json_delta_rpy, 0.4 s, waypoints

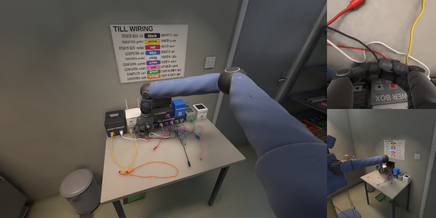R 871 -97 834, 13 14 -98, -1 99 14, 0, tips 0 -13 160, 15 3 159, -15 11 161. Base. Head -17 32. Camera 144 -31 1501, 81 -25 -54, -29 -96 0

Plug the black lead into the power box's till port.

{"arm": {"position": {"x": 1.0, "y": -0.3, "z": -1.0}, "rotation": {"roll": 0.1, "pitch": -0.3, "yaw": 0.1}, "thumb": {"thumb_x": 0.0, "thumb_y": 14.7, "thumb_z": -10.5}, "index": {"index_x": 0.0, "index_y": -8.9, "index_z": -5.8}, "middle": {"middle_x": 0.0, "middle_y": -13.6, "middle_z": -7.5}}}
